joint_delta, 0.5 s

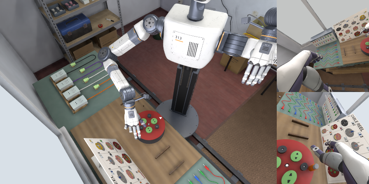R joints 44 46 -65 108 44 -55 24, 521 -130 167, 0 0 -100, 81 59 0, 42, tips 69 68 102, 27 126 113, 6 125 123, -13 67 116, -26 48 92. L joints 129 88 -57 143 119 -110 60, 250 300 569, 0 0 -100, -100 0 0, 96, tips 15 12 123, 21 -106 124, 4 -106 125, -13 -107 122, -28 -104 102. Torso joints 825. Base. Camera 908 164 1177, -49 -32 -81, -46 89 -7

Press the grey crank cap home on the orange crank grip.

R500500500500500500500464t489520483i491475513m498478503r497552499l486564502 B500500500
